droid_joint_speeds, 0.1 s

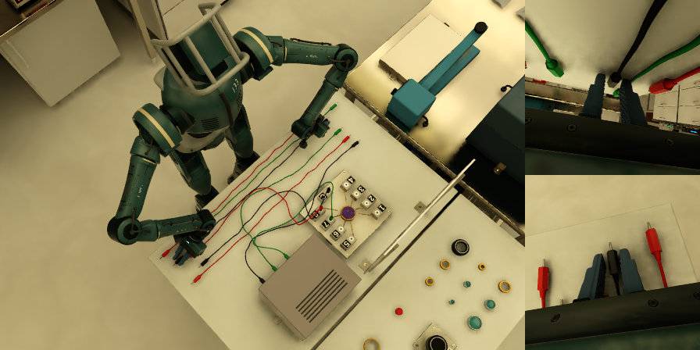R joints 69 61 -120 116 38 -100 -17, 303 -426 16, 2 -74 -67, -100 -2 0, 20. L joints 76 50 -129 119 48 -101 -2, 283 378 16, -1 74 -68, -100 -2 -1, 20. Torso joints 491. Base. Camera 786 -447 1783, -27 25 -93, 69 72 -1

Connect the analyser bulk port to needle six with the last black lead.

[0.00, -0.01, 0.00, -0.02, 0.00, 0.00, 0.00, 1.00, 0.00, -0.01, 0.00, -0.02, 0.01, -0.01, -0.01, 1.00, 0.000, 0.000, 0.000, 0.00]
